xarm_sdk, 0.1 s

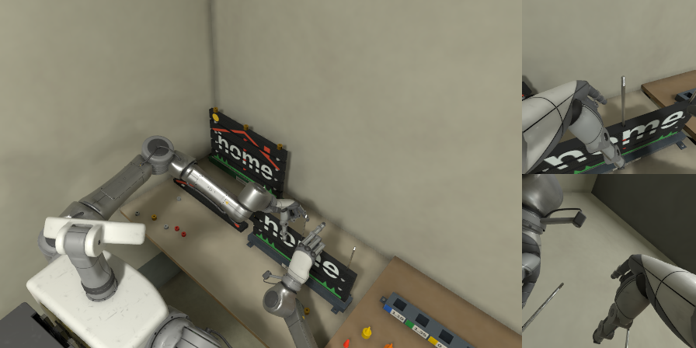R 601 -293 327, 99 -14 -1, 1 -1 100, 73, tips 9 -10 133, 16 111 135, 6 47 80, -11 43 71. L 670 -183 228, -4 -47 -88, -99 14 -3, 73, tips 9 10 133, 16 -112 134, 7 -47 80, -11 -43 71. Base. Camera -131 -519 1270, 62 39 -68, 56 -83 4
right.set_servo_cartesian([601.2, -292.7, 326.5, 90.8, -0.3, 82.1])
right.set_gripper_position(595)
right.move_thumb(8.8, -9.9, 132.9)
right.move_index(16.1, 111.1, 134.6)
right.move_middle(6.3, 46.7, 80.4)
right.move_ring(-11.0, 43.2, 71.2)
left.set_servo_cartesian([669.7, -183.0, 228.4, -178.1, -28.3, -99.0])
left.set_gripper_position(599)
left.move_thumb(8.8, 9.8, 133.1)
left.move_index(16.2, -112.2, 134.1)
left.move_middle(6.6, -46.9, 80.1)
left.move_ring(-11.0, -43.5, 71.4)
base.move(0.0, 0.0, 0.0)

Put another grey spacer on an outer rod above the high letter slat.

right.set_servo_cartesian([601.3, -292.9, 326.5, 90.8, -0.3, 82.1])
right.set_gripper_position(598)
right.move_thumb(8.4, -10.0, 132.8)
right.move_index(16.0, 112.1, 134.5)
right.move_middle(6.4, 46.5, 80.8)
right.move_ring(-11.0, 43.2, 71.1)
left.set_servo_cartesian([656.5, -167.7, 253.7, -178.2, -28.3, -103.9])
left.set_gripper_position(511)
left.move_thumb(9.8, 2.1, 133.1)
left.move_index(16.2, -101.4, 135.2)
left.move_middle(6.7, -46.8, 80.0)
left.move_ring(-11.0, -43.5, 71.5)
base.move(0.0, 0.1, 0.0)
